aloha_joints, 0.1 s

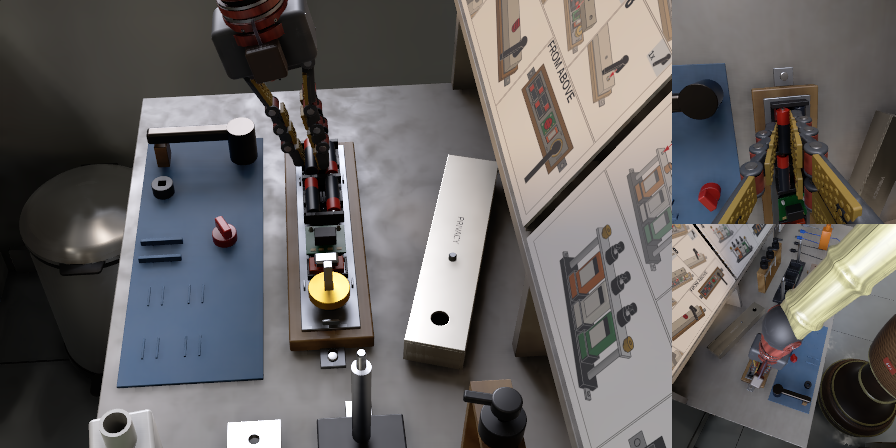R joints 7 19 50 76 -16 23 132, 648 -104 48, 19 -13 -97, 80 -55 23, 13. Torso joints 259. Camera 219 -725 707, 42 56 -72, 79 -62 -2
[0.120, 0.330, 0.881, 1.331, -0.283, 0.402, 2.308, 0.10, 0.259]

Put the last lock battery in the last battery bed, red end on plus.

[0.121, 0.332, 0.878, 1.332, -0.273, 0.403, 2.298, 0.05, 0.259]
